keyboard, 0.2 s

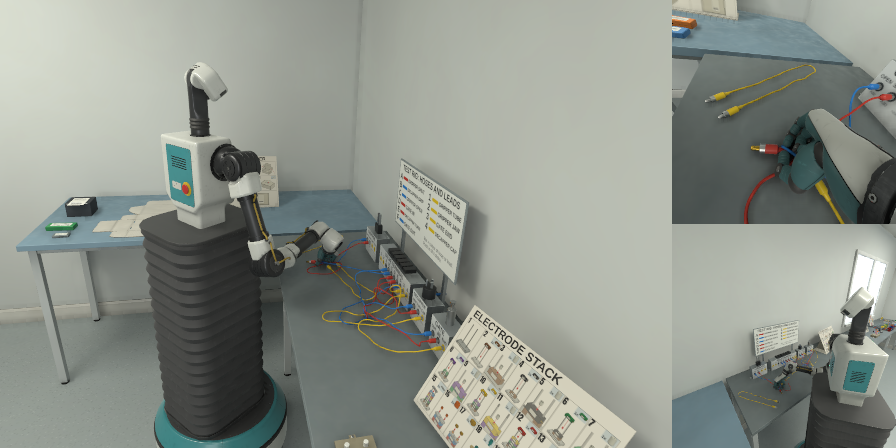R -48 850 1671, -40 91 13, 30 0 95, 0, tips 17 37 106, 19 56 104, 6 44 71, -10 40 63, -21 40 57. Base. Camera 846, 1 37 93, 100 -4 0

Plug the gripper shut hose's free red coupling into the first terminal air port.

> z22 thumb 0 -9 0 index -1 8 0 ring 0 -1 1 little 0 0 1
